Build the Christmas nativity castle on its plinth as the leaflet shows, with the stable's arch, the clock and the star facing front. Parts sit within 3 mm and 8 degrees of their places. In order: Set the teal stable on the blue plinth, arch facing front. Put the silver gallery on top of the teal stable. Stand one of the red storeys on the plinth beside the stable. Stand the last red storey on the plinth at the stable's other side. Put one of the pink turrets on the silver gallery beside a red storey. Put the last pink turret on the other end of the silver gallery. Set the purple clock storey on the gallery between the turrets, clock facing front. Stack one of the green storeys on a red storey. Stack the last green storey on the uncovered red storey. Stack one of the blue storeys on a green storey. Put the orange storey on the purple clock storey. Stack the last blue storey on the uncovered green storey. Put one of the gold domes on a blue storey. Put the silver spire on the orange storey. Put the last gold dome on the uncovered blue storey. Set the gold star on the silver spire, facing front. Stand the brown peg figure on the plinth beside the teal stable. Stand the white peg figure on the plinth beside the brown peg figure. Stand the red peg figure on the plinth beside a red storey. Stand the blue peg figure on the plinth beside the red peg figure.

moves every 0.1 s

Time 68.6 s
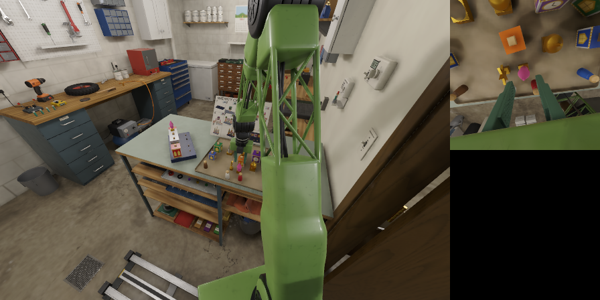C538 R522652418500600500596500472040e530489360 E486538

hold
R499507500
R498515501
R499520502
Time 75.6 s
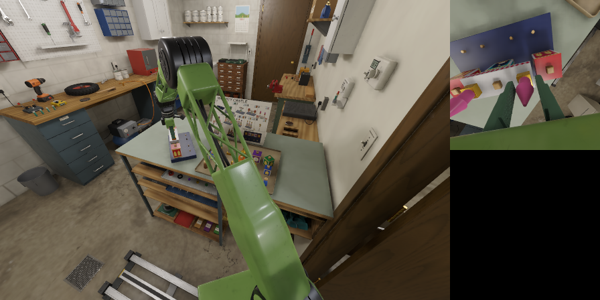C538 R420640464501600500534500406040e473520378 E486538

hold
R500494500
R501483500
R508471501500501500500
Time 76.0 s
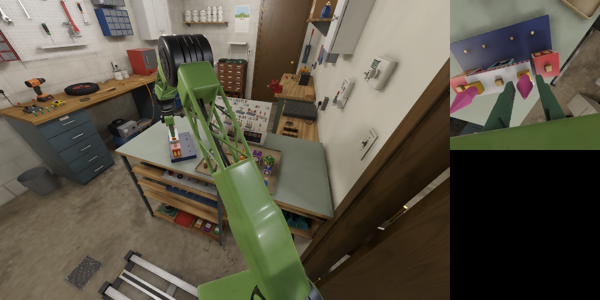C538 R420636463501600500534499406040e474519377 E486538

R518462502500502500500
R531464503500503500528
R543475503500503500500
R551489504499504500500
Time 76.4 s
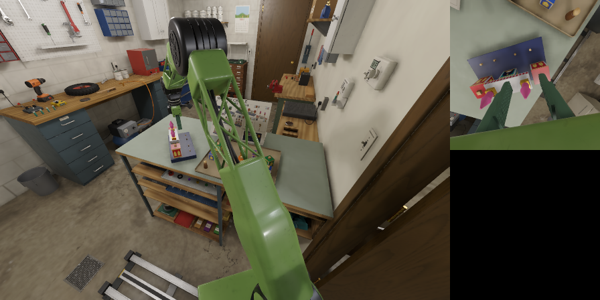C538 R435622465501600500530500405058e484511373 E486538

R554500504500505500500
R555505504500505500500
R555506502500506500500
R555507500500506500500
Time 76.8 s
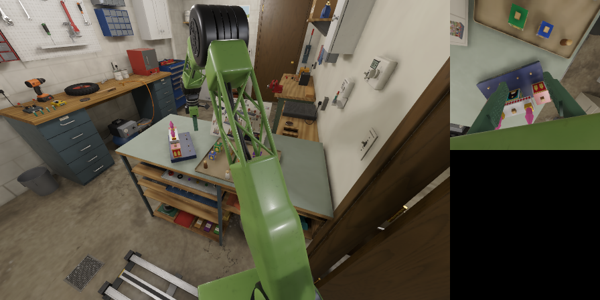C538 R459624466500600500521500402068e497505373 E486538

R554508498500506500500
R554508497500507499500
R554510496500508499500
R553511494500509500500
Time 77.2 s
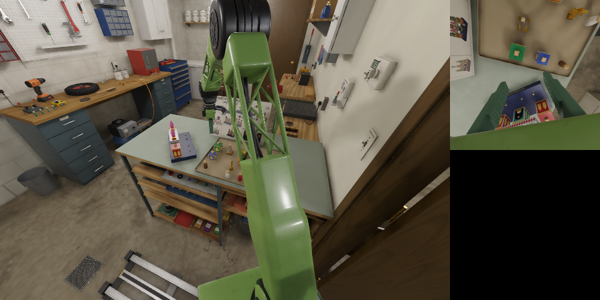C538 R483628465500600500511500401068e509501373 E486538

R554510491500509500500
R553511489500509500500
R552512488500509500500
R552513487500510499500
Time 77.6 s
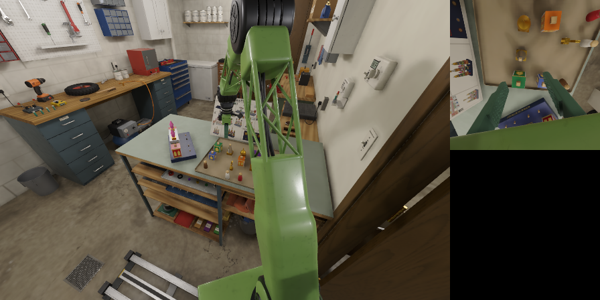C538 R506633460500600500497500400068e521498371 E486538

R552512485500511499500
R551513484500511500500
R551514484500511500500
R550514483500511500500
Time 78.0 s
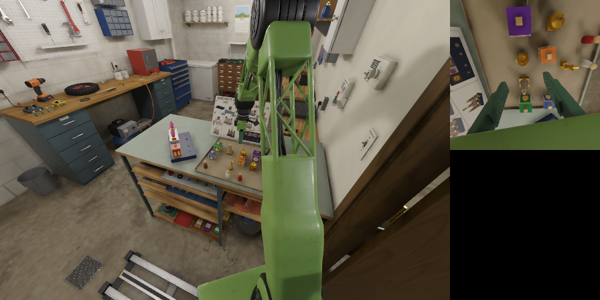C538 R528639453500600500480500402068e533496370 E486538

R550513483499511500500
R549514484499511499500
R546517485500511499500
R534520488500508500500
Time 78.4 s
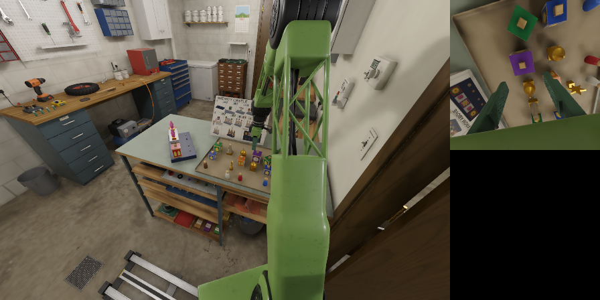C538 R546645447500600500466500406068e544496370 E486538

R518521494500504500500
R505517498
R500508499
R500501500
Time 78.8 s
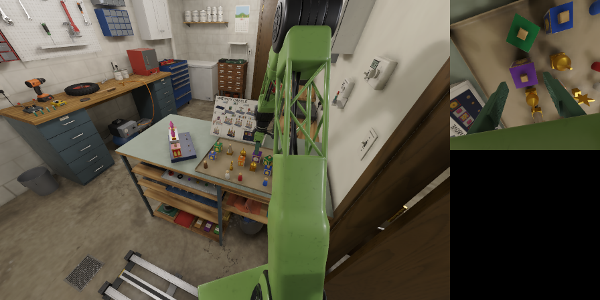C538 R551652445500600500463500407068e547498373 E486538

hold
hold
hold
R500507500
R500514501
